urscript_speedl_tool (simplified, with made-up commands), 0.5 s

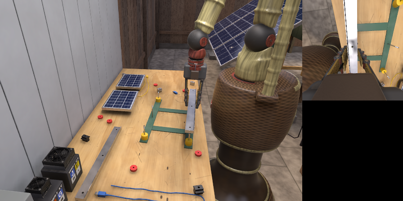R 183 473 861, 0 100 -2, -98 0 20, 33. Base. Camera 584, 0 47 88, 100 1 0

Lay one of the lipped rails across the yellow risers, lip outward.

speedl(in_tool([-0.032, -0.004, 0.006, 0.00, 0.00, 0.00]), a=5)
rq_move(215)
set_base([0.000, 0.000, 0.000])
